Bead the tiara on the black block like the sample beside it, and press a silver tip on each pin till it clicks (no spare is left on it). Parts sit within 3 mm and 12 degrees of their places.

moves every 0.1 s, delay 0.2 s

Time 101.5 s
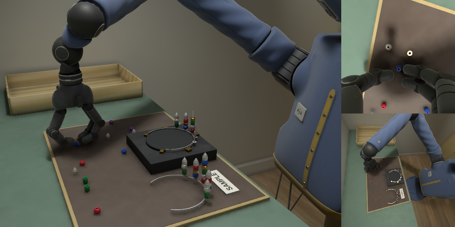C522 R435615479500600500578500563017t500480659i515519661m485519660e497500568

Rt500504500i500494500m500495500
Rt500499500i500499500m500495500
Rm500495500
Rm500495500
Rt500502499i500497499m500500499
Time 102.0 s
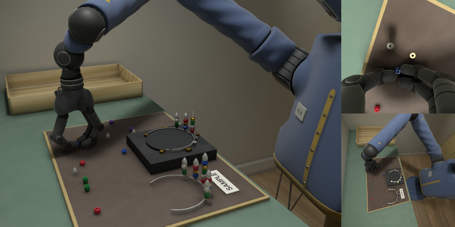C522 R435618479500600500572500569005t500485659i515514661m485511660e496500567

Rt500505498i500496498m500500498
hold
Ri500496499
R501498500t500502499
R503491500
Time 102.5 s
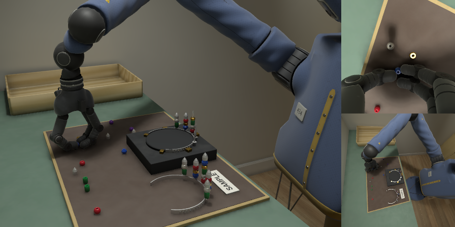C522 R435618479500600500572500569003t500486658i515514660m485508658e496501567

R507482499
R518471499t500503499e513484504
R531466499500501500500
R542466499500502500500
R547470499501503500500
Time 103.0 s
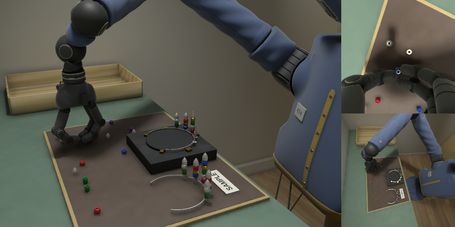C522 R438612479500600500572500569002t500486658i515514660m485508658e500497569

R549475499
R550477499500502499500i500495498m500499501e515486515
R552480499500503499500e515487516
R553481499500503499500e514489514
R553483499501503499500e513491513
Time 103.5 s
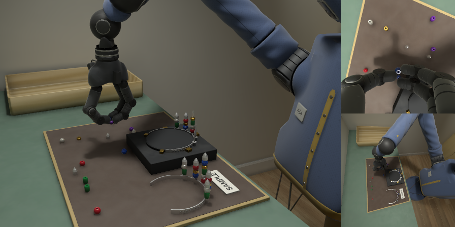C522 R461597479499600500575501567002t500486658i515514661m485508658e509487578

R553484499e512492512
R554485499500502498500e511492512
R554487499500503498500e511493512
R554488499500503499500e510494510
R554491498500503499500e509495508
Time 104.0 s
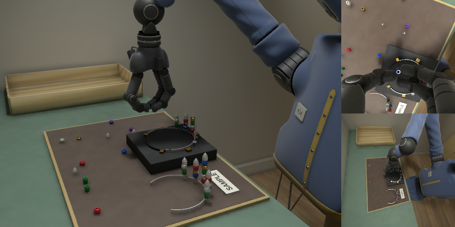C522 R489589479499600500577501563002t500486658i515514661m485508659e517481585

R548494498
R540498499500502499500
R527502499
R516504499500501498500
R507503499
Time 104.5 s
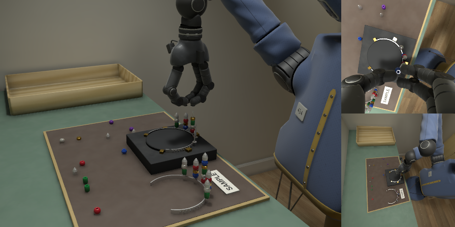C522 R514585479499600499580501559002t500486658i515514661m485508659e522477589

R503501499
hold
hold
R500502500
R500505501
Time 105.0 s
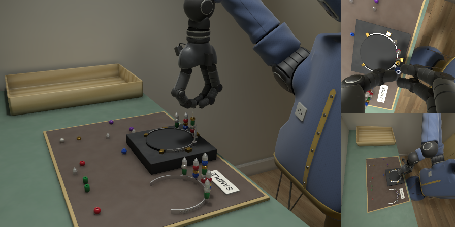C522 R518586479500600499581500559002t500486658i515514661m485508659e521478589

R500507501
R501507500
R501506500
R501506499e499501499
R501506499e498501498
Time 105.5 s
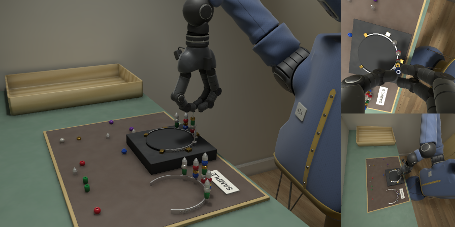C522 R518590479500600499581500559002t500486658i515514661m485508659e520480589

R502507499e496503498
R501508499e495505499
R501507499e495505500
Re497504500
hold
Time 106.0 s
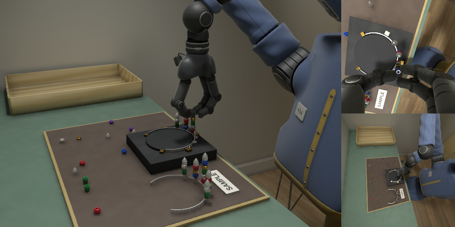C522 R518594479500600500581500559002t500486658i515514661m485508659e518480588

hold
R501500500t500501500i500497499
Rt500501500i500499500
R501499499t500499500i500502500m500502500
R501496499t500497499i500503499m500503500
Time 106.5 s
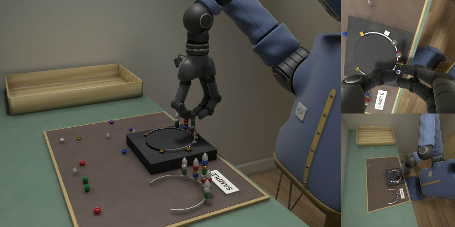C522 R518595479500600499581500559002t500486659i515514661m485508659e518481588

R501488499t500496499i500504499m500505500
R499481500t500494500i500505500m500509501
R486475502t500496500i500503500m500508501
R472475505i500501500
R459485508m500503500e504499505
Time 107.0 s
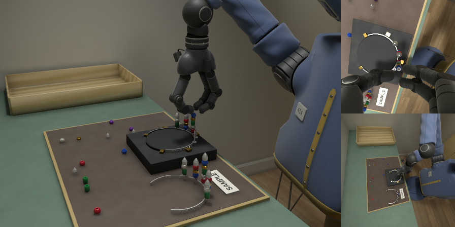C522 R517589480500600499581500559014t500481658i515519660m485515660e519480589

R453497509e499503502
R450506509501500501500
R451511509
R452515509
R452518509e486513498
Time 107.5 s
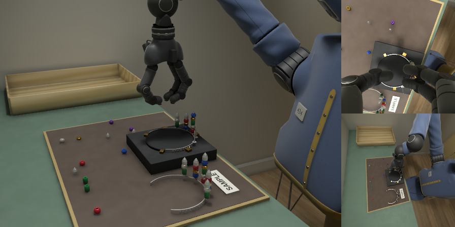C522 R493586484501600500581499559017t500479658i515520660m485519660e520480591

R453521509e486513496
R455523508e484515496
R457527508e481517495
R459530508e481519495
R468530506e482519496
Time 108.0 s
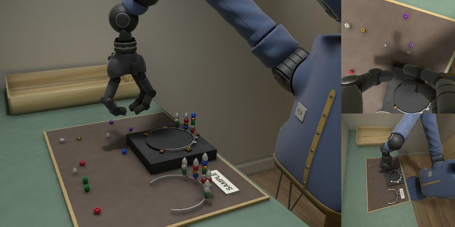C522 R468597489501600500581499559017t500479658i515520660m485519660e513487589

R478529504e484518498
R488521501e488513499
R495514500e492509500
R500506500e496505501
hold
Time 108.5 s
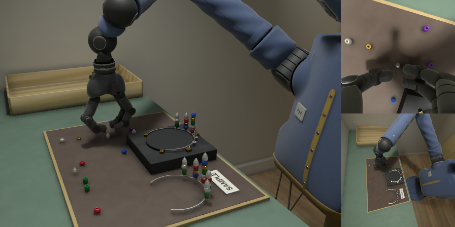C522 R455610492501600500581499559017t500479658i515520660m485519660e504495587

hold
hold
R501506499
R500513499t500505500i500495499m500496500
R500513499m500495500
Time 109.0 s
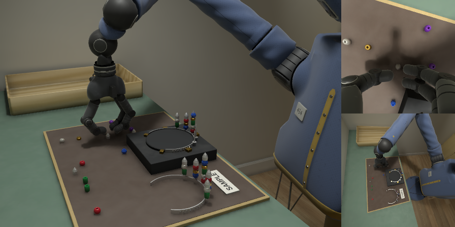C522 R455612492500600500581500559017t500479658i515520660m485519660e504496587

R501507499t500505500i500495500m500495500
Rt500503500i500495500m500495500
Rt500503500i500495500m500495500
Rt500503500i500495500m500495500
Rt500498500i500501500m500495500
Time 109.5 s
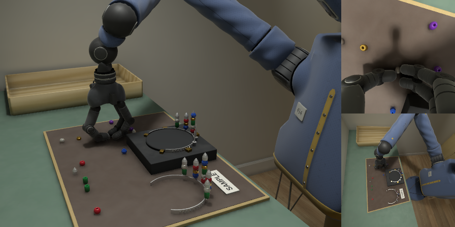C522 R455617492500600500581500559005t500485658i515513660m485513660e502499587

Rt500501498i500498498m500499499
Rt500505497i500495497m500498498
R501498500t500509495i500493496m500496496
R502491499t500509495i500492496
R505482499t500509495i500490496m500496498
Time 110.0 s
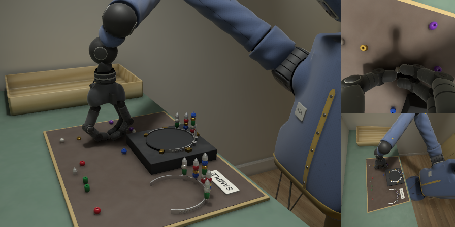C522 R455617492500600500581500559002t500485658i515512660m485508659e502499587

R515471496
R525465494t500509495i500489495m500498500e516482504
R534464492i500488494e518481504
R540468492e517483504
R542472491e515486505
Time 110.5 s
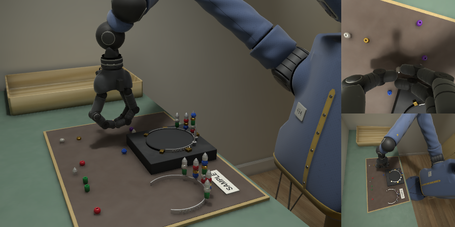C522 R462605491500600500581501559000t500487658i515513661m485503656e506493588

R544475490e514487504
R546477489e513488503
R547480490e512488503
R548482490e511489502
R548483489e510491501
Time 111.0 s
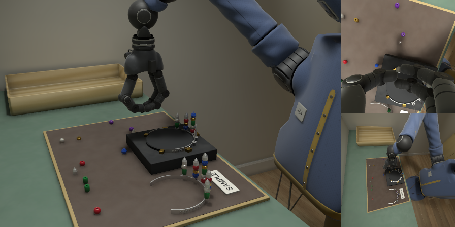C522 R482593486499600500581501559000t500487658i515513661m485503656e516484590

R549485489e509492500
R548488489e508493499
R544492490e506494499
R536496491t500509495i500487493m500499500
R525501494
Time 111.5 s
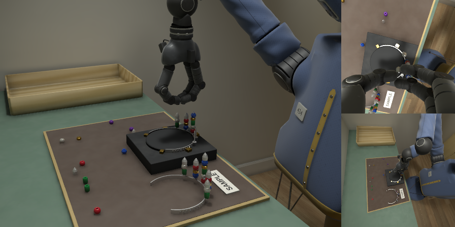C522 R509585481499600500581501559000t500487658i515513661m485503656e522478590

R514504496
R506503498
R503501499
hold
hold
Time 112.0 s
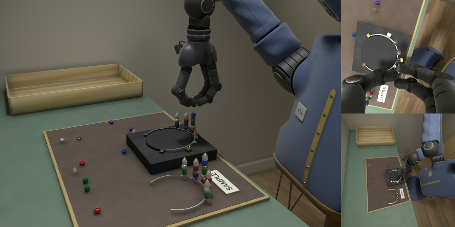C522 R518585479500600500581500559000t500487659i515513661m485502656e523477589

Rt500511494i500485492m500498499
R500501500t500513492i500483491m500496498
R499503500
R499504500t500514491i500481490m500496498
R500505499m500496498
R501505499
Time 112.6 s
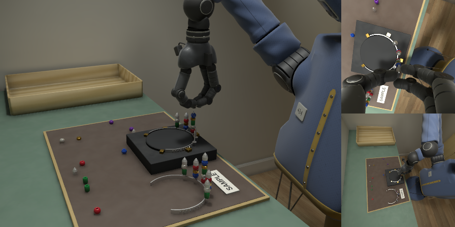C522 R518587479500600500581500559000t500488659i515514662m485501656e522478589

R502505500
R502505500
R501505499
R501505499
R501507499
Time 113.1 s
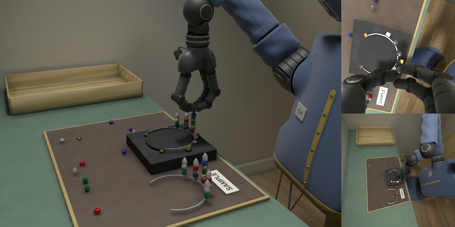C522 R518589479500600500581500559000t500488659i515514662m485501656e520479588

R501508500
R501507500
Rt500515490i500482491
hold
hold
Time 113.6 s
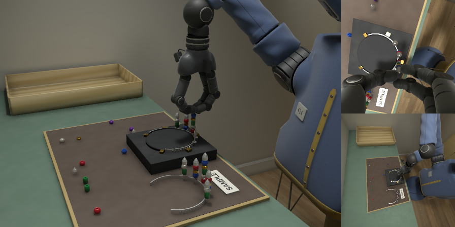C522 R517591479500600500581500559000t500488659i515514661m485500656e519480588

hold
R502502500t500511494i500487494
R502498500t500503499i500496499m500499500e502499503
R501497500t500499500i500501500m500501500
R501496499t500498500i500503500m500502500
R502492499t500496499i500504500m500504500
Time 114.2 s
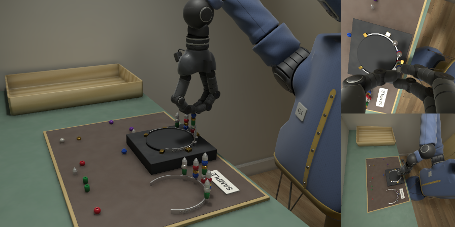C522 R517591479500600500581500559000t500488659i515514662m485500656e520480588

R501487499500501500500t500495499i500505499m500506500
R495481498500504500500t500494500i500505499m500514502
R488478497500509500500i500502499m500513503
R479483495500515500500m500510502e503497498
R473492494500521501500m500505502
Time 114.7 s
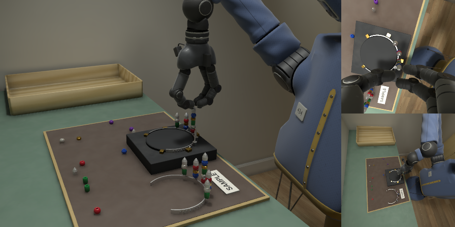C522 R517587479500600500582500558006t500483658i515519661m485506656e522478589

R470501493501526501500i500499499
R469506493501528500500
R470508493500529500500i500499500m500501500e485511491
R471510494500530501500m500501500e488509492
R472512494500530501500e496500489
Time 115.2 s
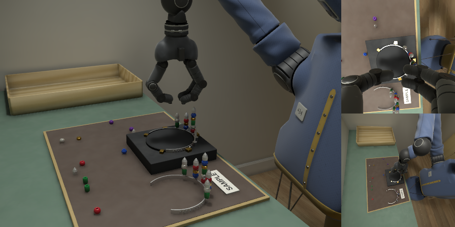C522 R502583476501600500598499521016t500480659i515520660m485518660e519479585

R472514493500529501500e495501488
R473514493500529501500e488509490
R474517494500529501500e482517492
R474518495500530501500e481518493
R475518495500530501500e481518492
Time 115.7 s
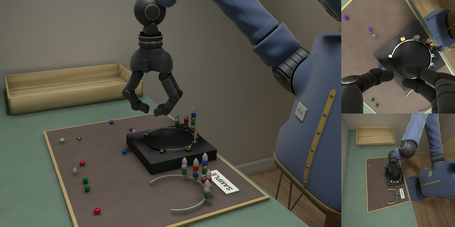C522 R487590473501600500595499468017t500480659i515519660m485519660e514482579

R477519495500529501500e481519492
R478522495500529501500e480521493
R480524495500528501500e480522493
R482524495500526501500e482522494
R487523496500522501500e484521496
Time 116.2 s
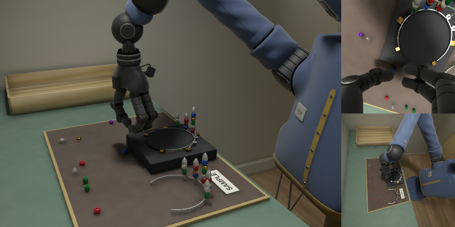C522 R473601471500600500564500423017t500480659i515519660m485519660e504491575

R492520498500518500500e487518498
R497514499500512501500
R499509499500507501500
hold
hold
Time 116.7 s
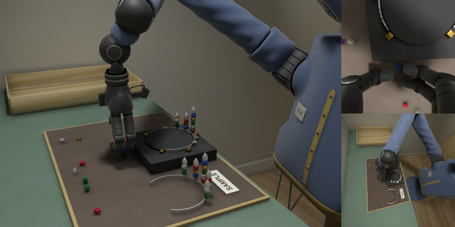C522 R467612470501600500533500406017t500480659i515519660m485519660e497500572

R501499500500500500500
hold
R501500499
R502506499500503500500
R502511500500505500500t500504500i500496500m500496500
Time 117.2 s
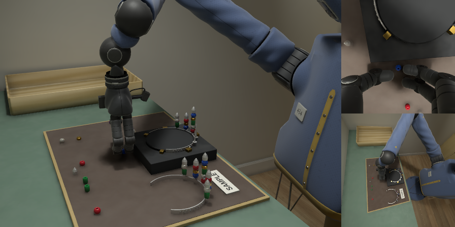C522 R466613470500600500529500404017t500480659i515519660m485519660e497501572

R501511500500504500500t500505500i500495500m500495500
R501507500t500505500i500495500m500495500
R501502499t500504500i500495500m500495500
Rt500498500i500495500m500495500
Rt500498500i500500499m500495500
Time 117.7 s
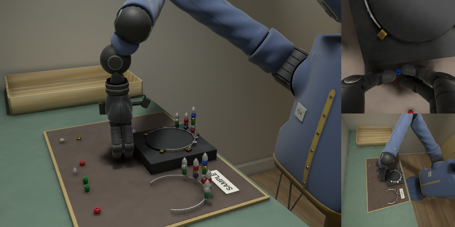C522 R467618470500600500524500403007t500485659i515515660m485514660e495504572

Ri500501499m500495500
Rt500502499i500498499m500500499
Rt500504498i500496499m500500499
Rm500500499
Ri500496499
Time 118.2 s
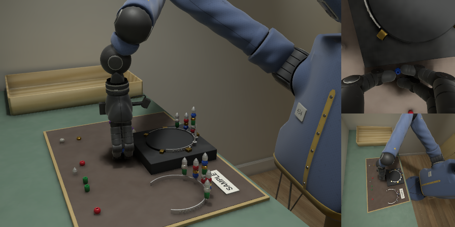C522 R467618470500600500524500403005t500484658i515514660m485509659e495504572

R501498500
R501493500
R502485499m500499500
R505473499500496500500i500496498e510485501
R508464499500492500500
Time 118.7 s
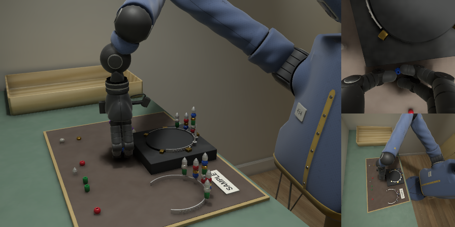C522 R466617470500600500524500403003t500485658i515513660m485509659e495504572

R513460500500486501500e520473501
R518461500500481500500e529463499
R523463500501477500500e531463499
R526466500500475500500e526472502
R530471500500474500500e522479506
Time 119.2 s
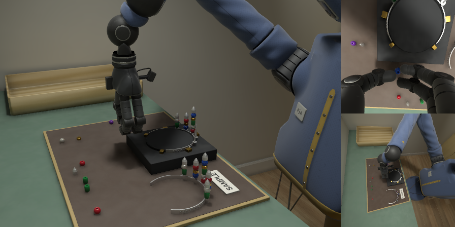C522 R471600470500600500542500409003t500485658i515513660m485508659e505491573

R532473501500473499500e521481507
R535476500501473499500
R537479500500474500500
R540484500500474500500
R541487501500473499500e510494509
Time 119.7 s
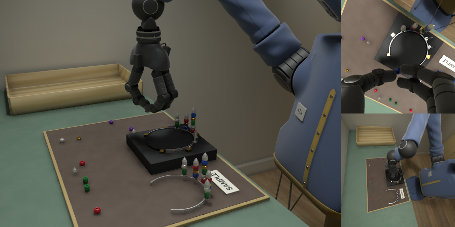C522 R489584470499600500582501443003t500485658i515513660m485508659e518477576

R541493500501473499500e506497508
R541500500500474499500e505498507
R539510500500475499500
R535518500500476499500
R525524500500480499500
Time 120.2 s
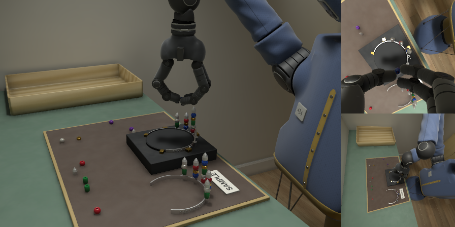C522 R510581471499600500599501487003t500485658i515513660m485508659e525473580

R515524500500484499500
R507519499500489499500t500502500i500495498
R503512499500494500500e495504499
R502505499500497500500
hold
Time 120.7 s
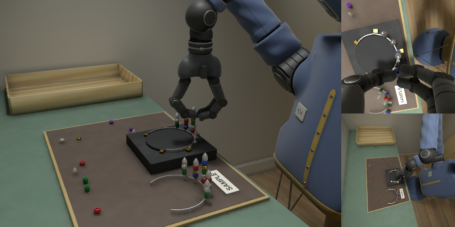C522 R519592471500600500599500517003t500485658i515513660m485508659e521476579

Rt500504499m500499500
hold
hold
R500502501
R500505502
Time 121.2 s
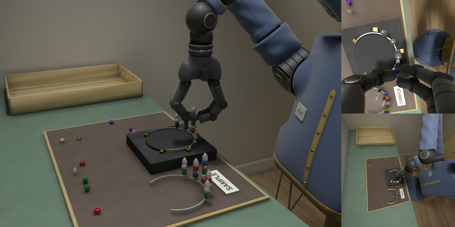C522 R519593471500600500598500519002t500485659i515512660m485507659e521476579

R500507501
R500507500
R501506499
R502506499
R502507500
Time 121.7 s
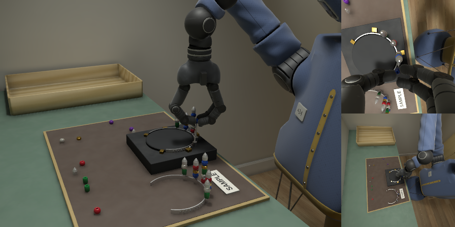C522 R518597472500600500598500519002t500485659i515512660m485507659e519477579

R502510500
R501514500
R501517499e491507497
R501515499e493506497
R502510499e495504499
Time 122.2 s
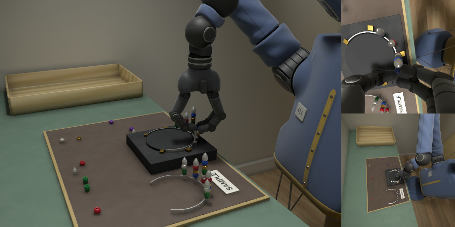C522 R519603472500600500598500519002t500485659i515512660m485507659e516480578

hold
R501500500
hold
hold
R501500499i500496498
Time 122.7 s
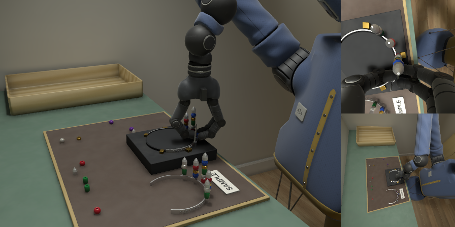C522 R519606472500600500598500519002t500485659i515512660m485507659e515481576

Rt500501499i500499499
R501499499t500499500i500501500m500501500
R501496500t500498500i500502500m500503500
R501489500t500496500i500503500m500504500
R501479499t500495500i500504500m500505500
R500465499500502500500i500505500m500509501
R498453499500504500500i500503500e522483513
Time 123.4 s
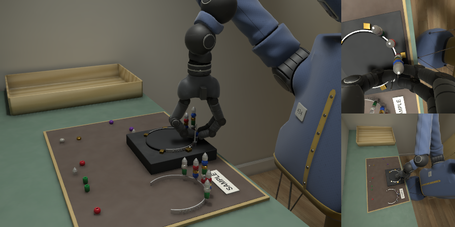C522 R519605472500600500598500519006t500483659i515515660m485510659e515480577

R491448501500506500500t500499499e525482513
R483449503500507500500t500500499e523484511
R473456505501507500500
R465462506501508500500m500501500
R458470507501508500500
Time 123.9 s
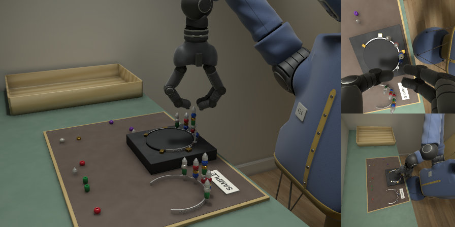C522 R516585472500600499599500513017t500479659i515519660m485518660e526472583

R453476509501508501500e506496498
R450484510501508501500e502497495
R449491510501508501500e497500493
R448498510501508501500e491504491
R448504510501507501500e487508491
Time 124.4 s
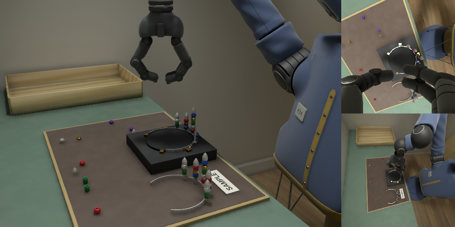C522 R492567477501600499600499497017t500479658i515519660m485519660e530469583

R448509510501507502500e484510490
R449514510500508502500e482512490
R451519509500508501500
R452525509500508501500
R455530509501508502500
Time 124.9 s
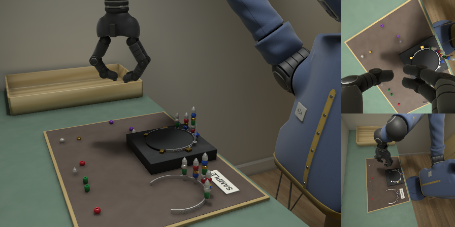C522 R465570483501600500599499483017t500479658i515519660m485519660e524473578

R459534508501508502500
R464539507500508501500e474524494
R468543506500508501500
R474547505500508501500
R480549503500507501500
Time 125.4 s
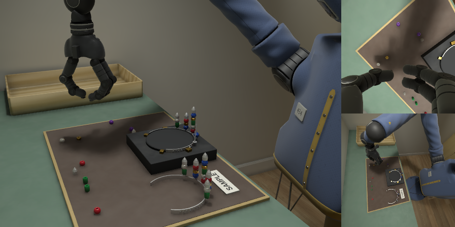C522 R443583487501600500596499471017t500479658i515519660m485519660e512483574

R488546502500507501500
R494538500500506501500e483522502
R499526499500505501500
R501516499
R501507500500501501500
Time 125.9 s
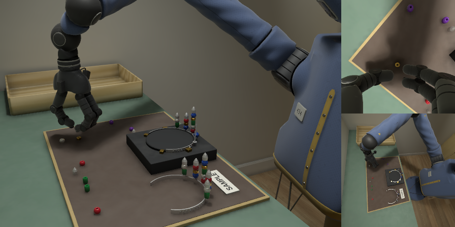C522 R431609490501600500590499457017t500479658i515519660m485519660e500497574

hold
hold
hold
hold
R501505499
